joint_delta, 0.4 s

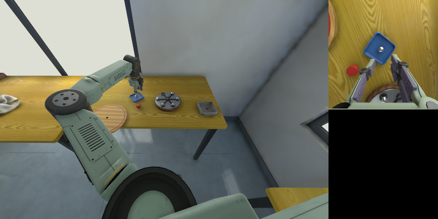R joints -39 101 96 77 88 74 -97, 899 8 83, 28 0 -96, 82 -52 24, 40. Torso joints 592. Base. Camera 233 -19 581, 65 -17 -74, -24 -97 0

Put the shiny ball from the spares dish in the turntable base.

R533486506395464545530500 B500500500
